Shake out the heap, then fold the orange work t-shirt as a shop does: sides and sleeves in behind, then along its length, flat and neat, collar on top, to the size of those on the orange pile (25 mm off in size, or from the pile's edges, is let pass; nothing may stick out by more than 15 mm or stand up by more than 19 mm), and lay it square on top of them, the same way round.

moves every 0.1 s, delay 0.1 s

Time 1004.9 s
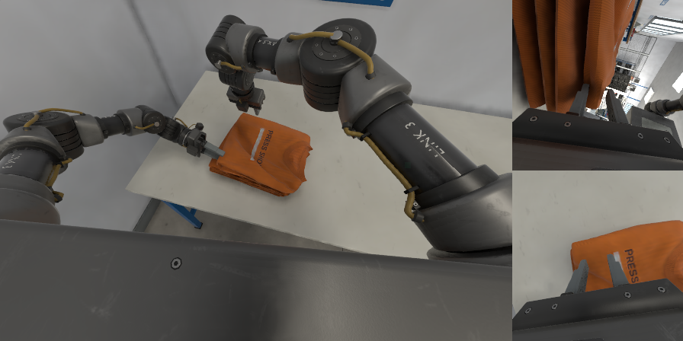C560 R497620385515591538593500463036e531542322 L470640347588531465529405489028e383579318 E505560

L500503500500500500497
hold
L500501500500500500496
L500501500
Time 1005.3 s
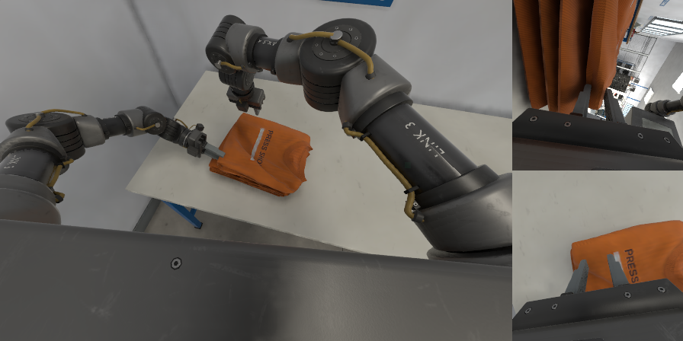C560 R497620385515591538593500463036e531542322 L470641347588531465529405489021e384580318 E505560

L500501500500500500496
L500501500
L500501500500500500496
L500502500
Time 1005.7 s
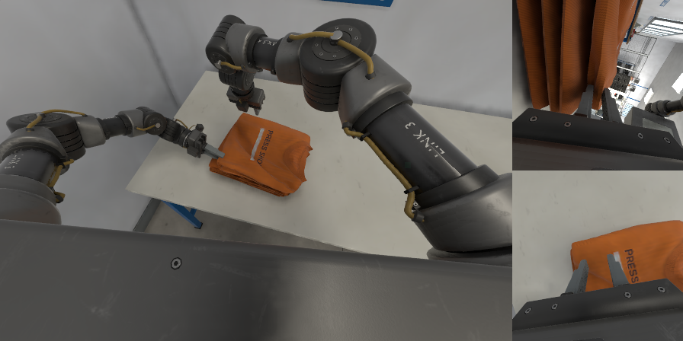C560 R497620385515591538593500463036e531542322 L470642347588531465529405489013e384580319 E505560

L500501500500500500496
L499501500
L499501500500500500497
L499502500
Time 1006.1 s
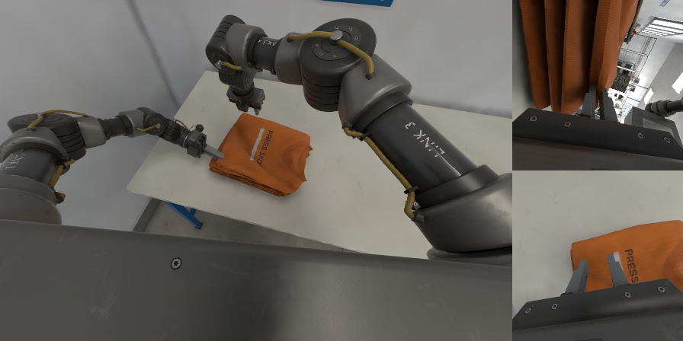C560 R497620385515591538593500463036e531543322 L469642347588531465529405489006e384580319 E505560

L500502500
L499502500
L499502500
L499501500500500500490
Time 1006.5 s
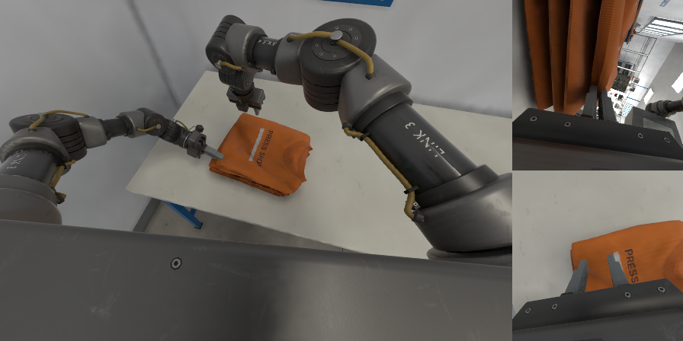C560 R497620385515591538593500463036e531543322 L469643347589531465529405489006e384580319 E505560

L500501500
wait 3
L500499500
L499498500
L498497501501500501500
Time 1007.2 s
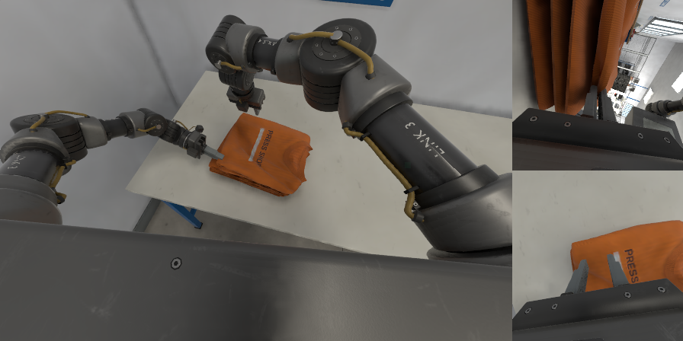C560 R497620385515591538593500463036e531543322 L469643347589530465528405489005e384580319 E505560

L497498501
L497498501
L496499502
L495500502
